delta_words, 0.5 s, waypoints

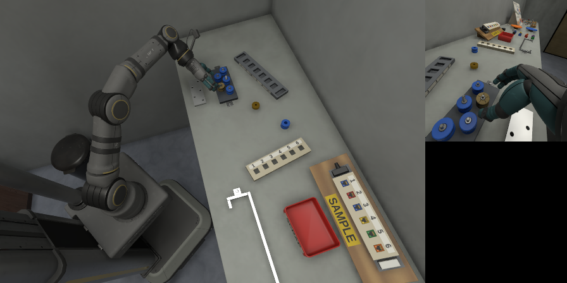R -73 664 576, 55 82 16, 28 0 -96, 55, tips 13 5 105, 18 73 105, 3 73 105. Base. Camera 1536, -11 90 43, 99 12 0

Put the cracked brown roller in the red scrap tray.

R right 12 down 11 near 1 tipaway 0 close 11t500505500i500496500m500494500 B500500500
